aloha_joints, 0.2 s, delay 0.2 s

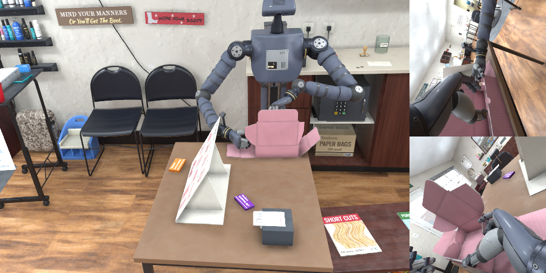R joints 11 40 -31 89 138 -34 -12, 516 -128 869, -5 100 -7, 100 4 -4, 65, tips 17 -10 123, 15 96 126, 6 43 75, -10 40 67, -22 39 60. L joints 45 36 -72 132 20 -59 3, 422 -15 914, 56 -7 -83, -17 97 -19, 48, tips 15 -15 124, 24 -78 126, 6 -78 125, -10 -40 66, -22 -39 60. Torso joints 690. Base. Camera 2164 -157 1828, -86 -12 -49, -10 99 -6
[0.778, 0.625, -1.258, 2.301, 0.347, -1.030, 0.055, 0.50, 0.015, -0.015, 0.124, 0.024, -0.078, 0.126, 0.006, -0.078, 0.125, -0.010, -0.040, 0.066, -0.022, -0.039, 0.060, 0.195, 0.701, -0.533, 1.546, 2.403, -0.586, -0.202, 0.68, 0.017, -0.010, 0.123, 0.015, 0.096, 0.126, 0.006, 0.043, 0.075, -0.010, 0.040, 0.067, -0.022, 0.039, 0.060, 0.690, 0.000, 0.000, 0.000]

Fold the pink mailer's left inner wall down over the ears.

[0.941, 0.896, -1.258, 2.168, 1.049, -0.607, -0.254, 0.50, 0.015, -0.015, 0.125, 0.023, -0.078, 0.126, 0.006, -0.078, 0.125, -0.010, -0.040, 0.066, -0.021, -0.039, 0.060, 0.194, 0.690, -0.531, 1.523, 2.398, -0.597, -0.223, 0.65, 0.002, -0.006, 0.122, 0.012, 0.099, 0.125, 0.006, 0.043, 0.075, -0.010, 0.040, 0.067, -0.021, 0.039, 0.060, 0.689, 0.000, 0.000, 0.000]
